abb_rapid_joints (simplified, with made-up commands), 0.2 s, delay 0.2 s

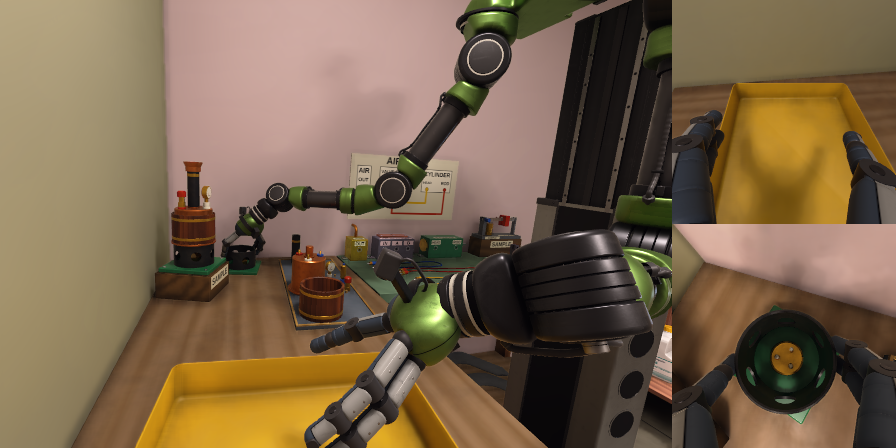R joints 28 24 64 27 -44 99, 667 -542 62, 26 -47 -84, -88 -48 0, 94, tips 0 -55 146, 12 56 147, -12 56 147. L joints 25 -6 106 61 -85 38, 565 267 149, 81 -12 -58, -16 -99 -3, 126, tips 0 75 145, 12 -74 147, -12 -74 147. Torso joints 738. Base. Camera 640 551 361, -25 -95 -18, -97 25 6
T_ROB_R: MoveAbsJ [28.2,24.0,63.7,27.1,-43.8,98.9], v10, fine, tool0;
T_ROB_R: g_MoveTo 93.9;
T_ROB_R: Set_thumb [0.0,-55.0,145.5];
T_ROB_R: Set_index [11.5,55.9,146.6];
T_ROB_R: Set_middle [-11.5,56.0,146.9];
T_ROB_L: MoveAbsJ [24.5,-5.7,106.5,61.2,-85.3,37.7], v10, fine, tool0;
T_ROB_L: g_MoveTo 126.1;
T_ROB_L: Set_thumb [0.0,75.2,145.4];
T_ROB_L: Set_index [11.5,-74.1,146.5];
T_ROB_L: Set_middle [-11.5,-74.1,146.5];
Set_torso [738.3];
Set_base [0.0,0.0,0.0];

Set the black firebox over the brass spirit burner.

T_ROB_R: MoveAbsJ [27.1,20.5,73.7,23.6,-49.1,104.0], v200, fine, tool0;
T_ROB_R: g_MoveTo 100.1;
T_ROB_R: Set_thumb [0.0,-59.2,145.3];
T_ROB_R: Set_index [11.5,59.6,146.4];
T_ROB_R: Set_middle [-11.5,59.6,146.8];
T_ROB_L: MoveAbsJ [24.6,-5.7,106.5,61.2,-85.4,37.6], v10, fine, tool0;
Set_base [0.1,0.0,0.0];
